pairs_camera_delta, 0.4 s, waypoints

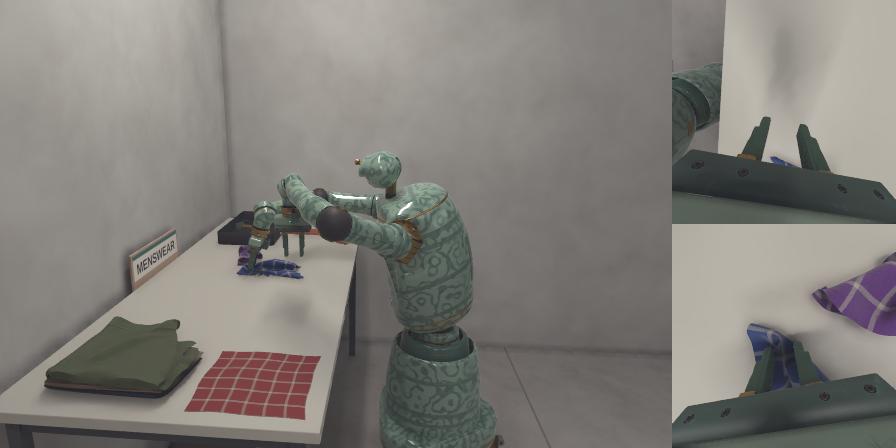R -321 153 1895, -27 92 27, 6 -26 96, 28. L -134 91 1583, 1 97 25, -100 -1 8, 38. Base. Camera 1436, 0 -97 -25

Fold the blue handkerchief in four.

R: position x=+6 y=-68 z=-11 rotation rx=-0.4 ry=-2.1 rz=-2.6 grip=+3 | L: position x=+0 y=+0 z=+1 | base forward=+0 left=+0 turn_left=+0.0
